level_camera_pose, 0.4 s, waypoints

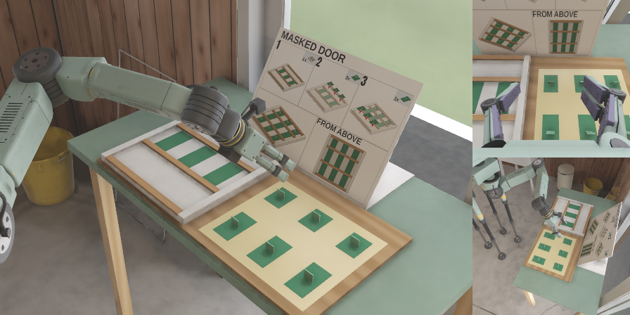R 58 713 1000, 48 75 44, 67 0 -74, 105. Camera 854, 0 58 82, 100 1 0
R515678500548575544567500426105

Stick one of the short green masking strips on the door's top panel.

R518688504548576544568500426047
